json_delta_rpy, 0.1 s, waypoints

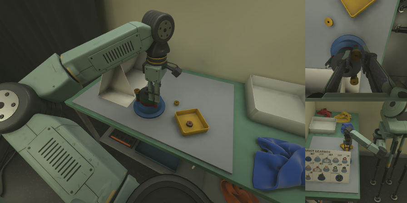R 589 126 128, 0 0 -100, -100 8 0, 24. Base. Head 18 45. Camera 233 25 459, 67 22 -71, 31 -95 0

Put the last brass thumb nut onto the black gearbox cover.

{"arm": {"position": {"x": -0.1, "y": 1.0, "z": 0.0}, "rotation": {"roll": 0.0, "pitch": -0.1, "yaw": -42.0}, "grip": 0.17}, "base": {"forward": 0.1, "left": 0.2, "turn_left": 0.0}, "head": {"pan": -0.8, "tilt": -0.1}}
